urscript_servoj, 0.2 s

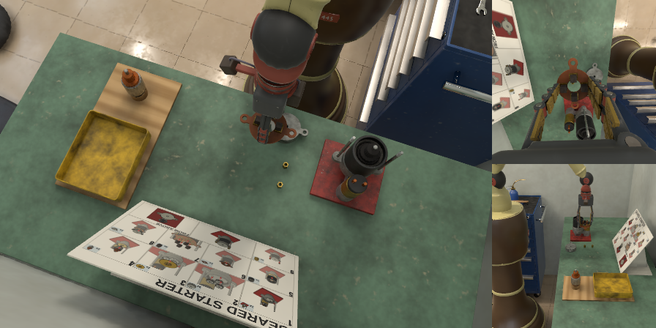R joints 9 17 35 90 1 38 -95, 582 -86 1074, 0 1 -100, -100 9 0, 62. Torso joints 405. Base. Camera 871 -75 1741, -27 -5 -96, -23 97 1
servoj([0.1602, 0.2922, 0.6168, 1.5719, 0.0132, 0.6563, -1.6515])
rq_move(136)
set_torso([0.405])
set_base([0.000, 0.000, 0.0000])

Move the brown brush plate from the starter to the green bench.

servoj([0.2345, 0.3586, 0.6262, 1.5260, -0.0025, 0.6240, -1.7129])
rq_move(168)
